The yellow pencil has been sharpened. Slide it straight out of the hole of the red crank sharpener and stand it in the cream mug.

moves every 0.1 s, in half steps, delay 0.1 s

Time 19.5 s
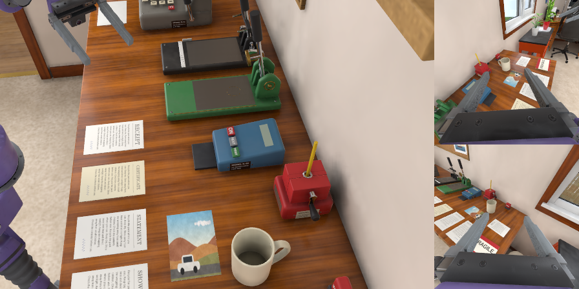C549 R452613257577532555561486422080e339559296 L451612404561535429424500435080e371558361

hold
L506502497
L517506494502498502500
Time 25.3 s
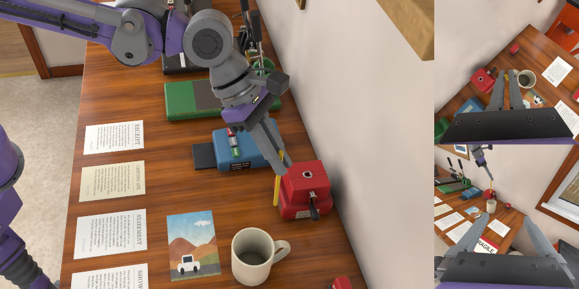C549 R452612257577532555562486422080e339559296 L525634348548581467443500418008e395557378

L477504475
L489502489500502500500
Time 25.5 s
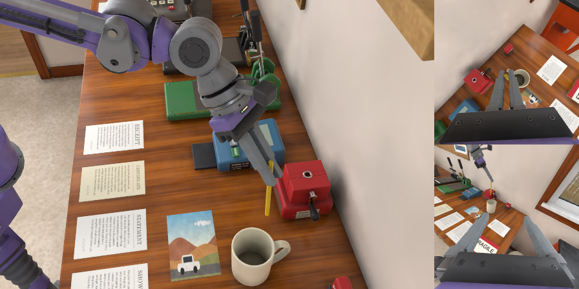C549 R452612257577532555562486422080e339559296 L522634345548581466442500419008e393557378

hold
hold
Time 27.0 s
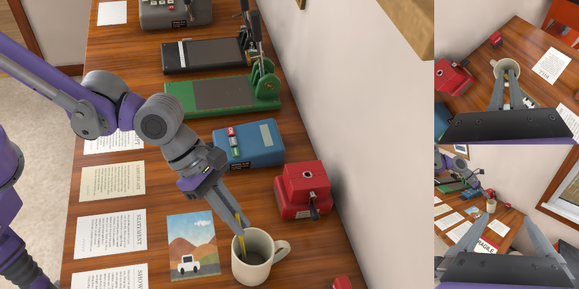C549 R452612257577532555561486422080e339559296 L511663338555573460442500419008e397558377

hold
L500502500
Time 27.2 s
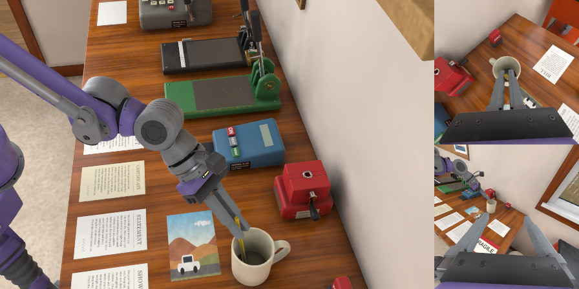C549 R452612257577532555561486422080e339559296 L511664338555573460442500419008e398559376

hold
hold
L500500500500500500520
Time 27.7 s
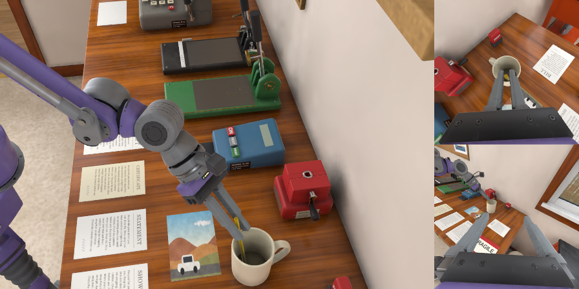C549 R452613257577532555561486422080e339559296 L511664338555573460442500419019e398559376

hold
L498496502500500500512
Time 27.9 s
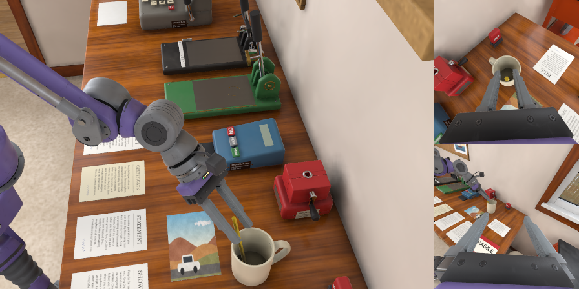C549 R452612257577532555561486422080e339559296 L511664338555573460442500419028e398559376

L491490507
L482476514500500502520
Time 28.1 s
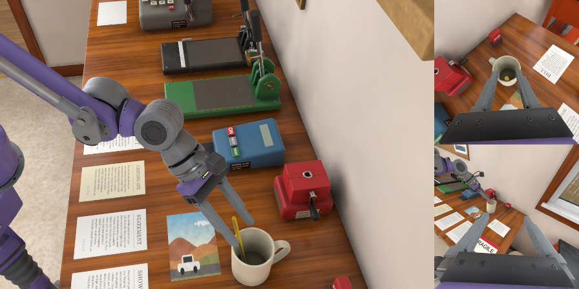C549 R452613257577532555562486422080e339559296 L510663339555573460442500419040e396558377

L471460521501500504500
L464444528505500507526
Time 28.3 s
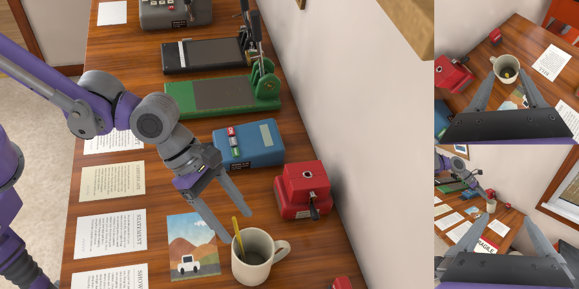C549 R452613257577532555562486422080e339559296 L508661340554574460442499419060e394557377

L458434531507500509500
L460434529505500509500
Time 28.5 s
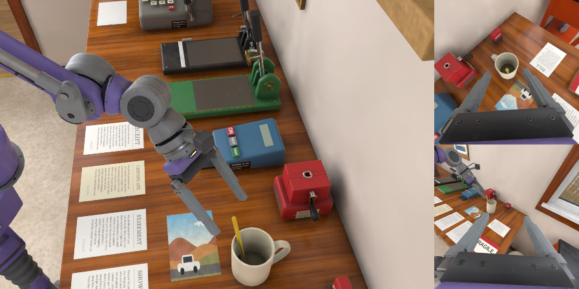C549 R452612257577532555562486422080e339559296 L503652344551577463442500419080e382555380

L466442526503500506500
L477456519504500502500
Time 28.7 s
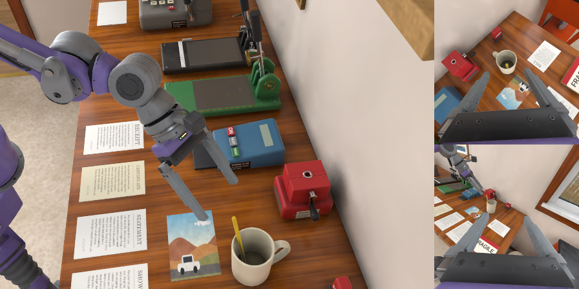C549 R452612257577532555562486422080e339559296 L499645347549579464442499419080e375554381

L487472510
L493486505500500500500
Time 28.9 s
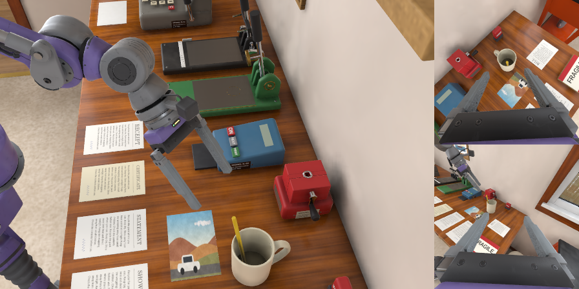C549 R452612257577532555562486422080e339559296 L497642349549580465442500419080e371554381

hold
hold
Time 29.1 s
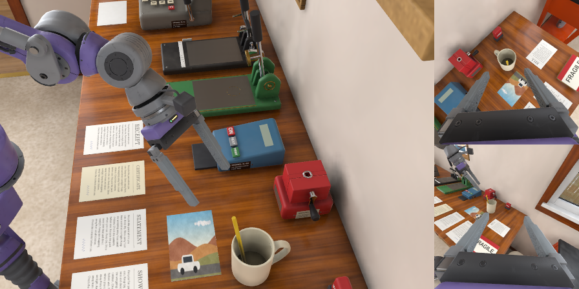C549 R452612257577532555562486422080e339559296 L497641349549580464442500419080e371554381

L500500500
hold
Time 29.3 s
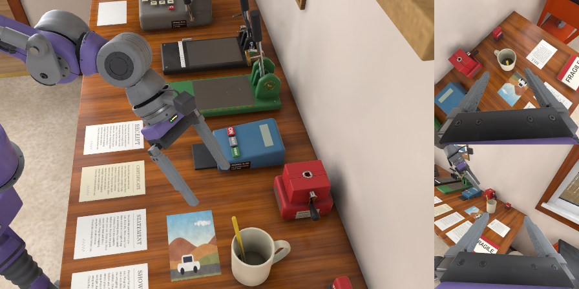C549 R452613257577532555562486422080e339559296 L497641349549579464442500419080e371554381

hold
hold
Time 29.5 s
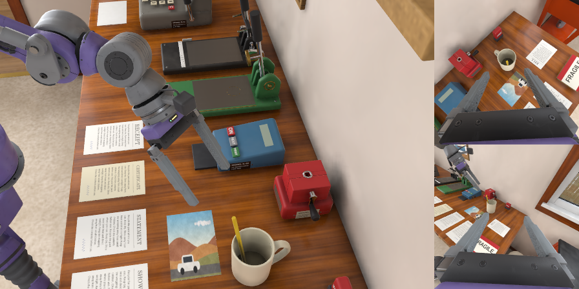C549 R452612257577532555561486422080e339559296 L497641349549579464442500419080e371554381

hold
hold
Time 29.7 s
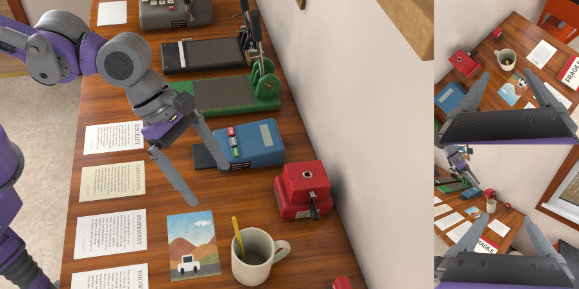C549 R452612257577532555561486422080e339559296 L497641349549579464442500419080e371554381

hold
hold
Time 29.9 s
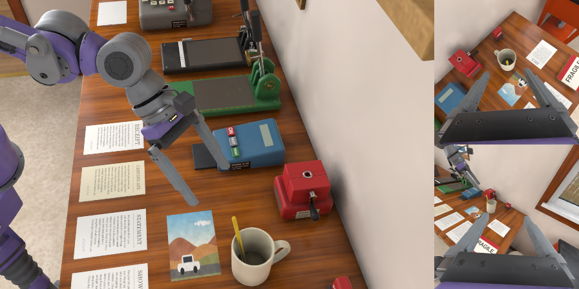C549 R452612257577532555561486422080e339559296 L497641349549579464442500419080e371554381

done
